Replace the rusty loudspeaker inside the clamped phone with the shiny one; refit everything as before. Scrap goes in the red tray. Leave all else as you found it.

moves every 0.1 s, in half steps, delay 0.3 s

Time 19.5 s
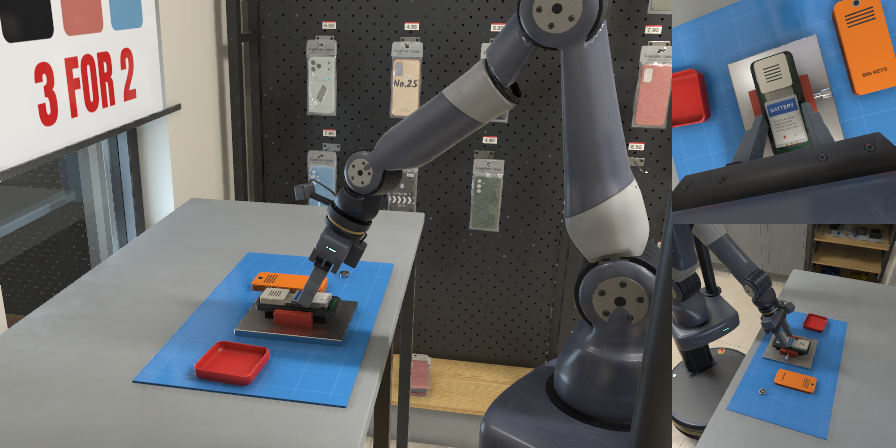C518 R489615504457590509522500598040e569503473

R502488500500500500493
R502482500500500500504
R502480500
R502486500
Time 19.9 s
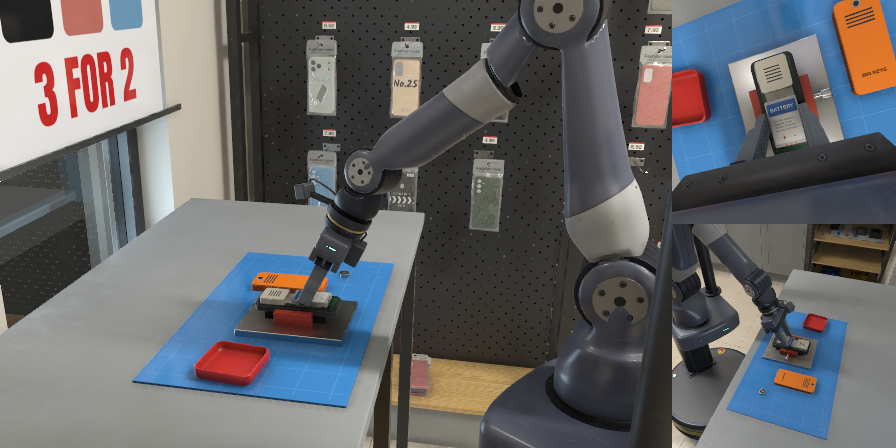C518 R489614504458590509522500598039e570503473

hold
hold
hold
hold
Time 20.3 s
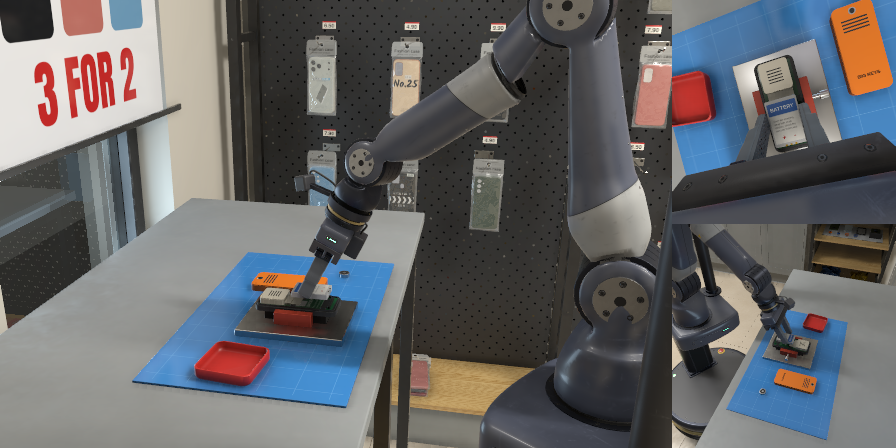C518 R489611504458590509522500598039e572502472

R509492516
R517488531
R528492550
R536502563
R542512574
R542520576
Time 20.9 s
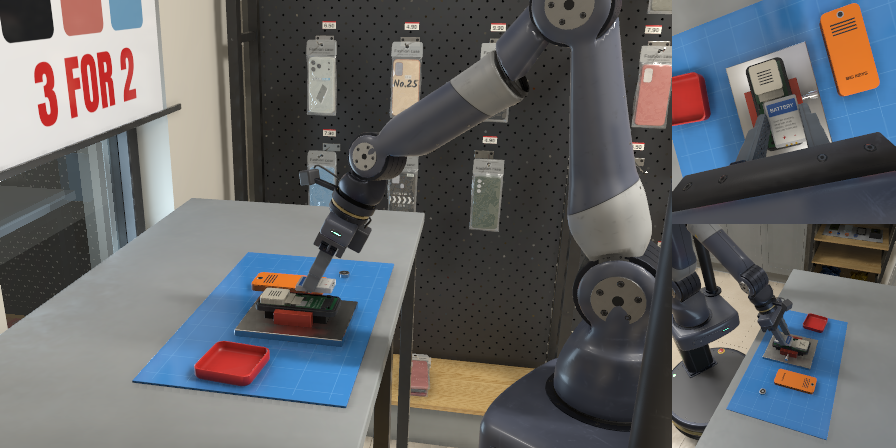C518 R493610510457590509521500598039e574502473

R539530570
R532536558
R521540540
R514540525
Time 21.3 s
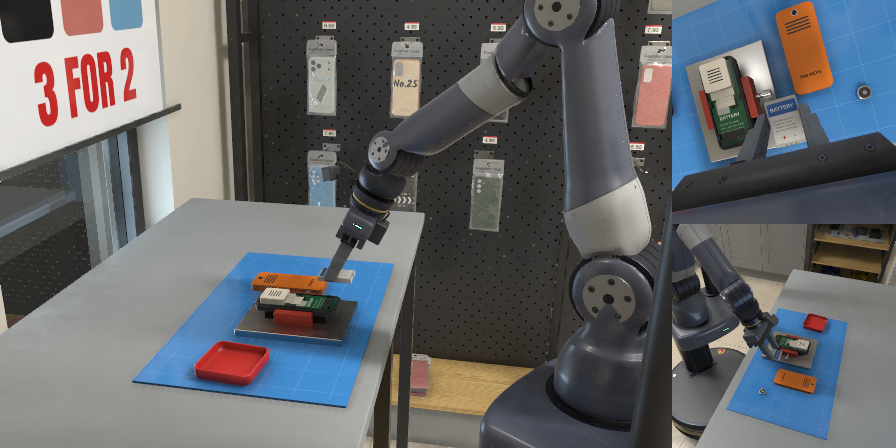C518 R501614526457590509521500598039e573503480

R507532509
R504522503
R502514498
R500506498500500502500
